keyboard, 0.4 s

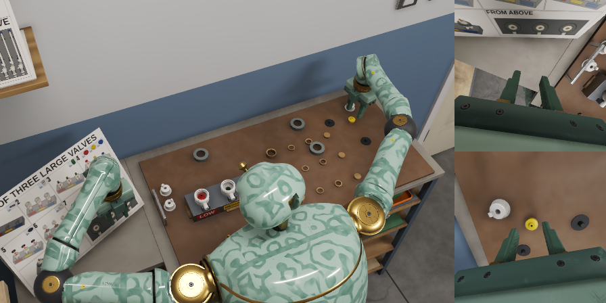R 471 1282 1237, 0 100 0, 57 1 -82, 42. L -305 1201 737, -1 100 0, 81 0 59, 35. Base. Camera 1348, 0 78 63, 100 -1 0

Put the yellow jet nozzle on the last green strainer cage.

R> a3 f17 s5
